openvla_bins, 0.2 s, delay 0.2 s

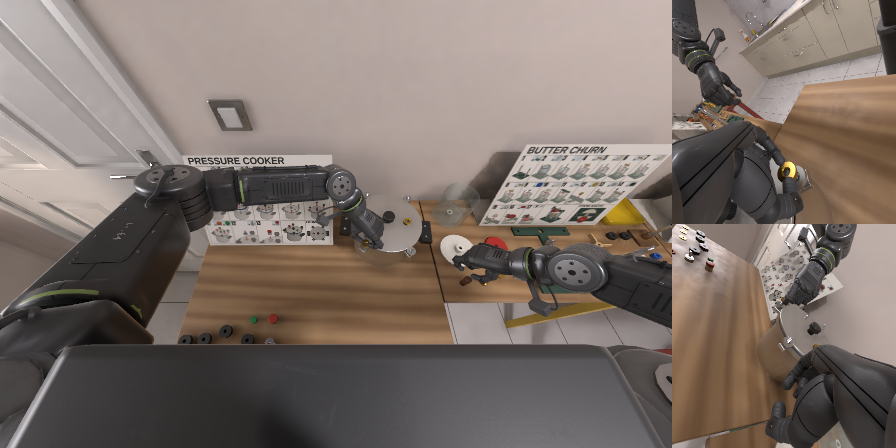R 314 119 541, 0 53 85, -76 -55 35, 8, tips 15 25 91, 14 54 92, 5 36 62, -8 33 55, -18 33 50. L 80 52 603, 0 53 85, -87 -42 26, 9, tips 15 -25 91, 15 -54 91, 5 -38 52, -9 -36 47, -19 -35 42. Base. Head 0 58. Camera 695, 0 -53 -85

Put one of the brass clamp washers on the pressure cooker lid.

128 128 128 128 128 128 25 128 128 128 128 128 128 128 128 128 128 128 128 128 128 128 128 130 131 128 128 128 0 128 131 129 128 127 129 128 128 128 128 128 128 128 128 128 128 128 128 128 128
